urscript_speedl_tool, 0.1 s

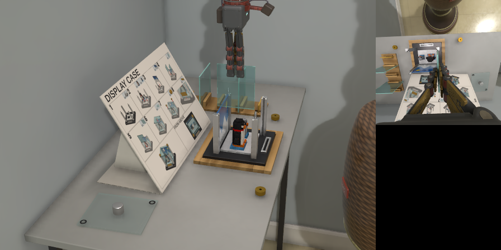R 111 512 1269, 1 100 0, -30 0 -95, 3. Base. Camera 794, -1 47 88, 100 3 0

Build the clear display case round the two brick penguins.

speedl(in_tool([0.004, 0.001, 0.021, 0.00, 0.00, 0.00]), a=5)
rq_move(255)
set_base([0.000, 0.000, 0.00])
